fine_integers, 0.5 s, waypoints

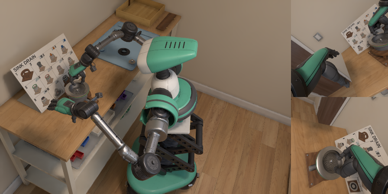R 562 34 175, -3 -7 -100, 88 47 -6, 15, tips 15 25 124, 15 66 126, 7 44 65, -10 42 58, -22 41 52. L 517 328 270, 32 -13 -94, -87 35 -34, 96, tips 15 12 123, 21 -106 124, 4 -106 125, -13 -107 122, -28 -104 102. Base. Camera 118 1066 1235, 4 -69 -72, -98 -15 10
56156,3409,17472,16129,26817,-1123,1505,1544,2521,12402,1529,6605,12563,659,4446,6468,-974,4181,5780,-2204,4078,5197,51697,32845,27029,-16282,24210,-4323,9600,1508,1201,12308,2107,-10567,12423,399,-10621,12530,-1252,-10689,12154,-2813,-10438,10221,0,0,0

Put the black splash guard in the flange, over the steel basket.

51517,-14551,17547,19363,24702,-811,4346,1535,719,12498,1499,8700,12565,658,4338,7305,-974,4027,6539,-2166,3990,5772,51704,32765,27041,-16282,24208,-4308,9600,1508,1201,12308,2107,-10567,12423,399,-10621,12529,-1252,-10689,12154,-2813,-10438,10221,-1,-11,-6
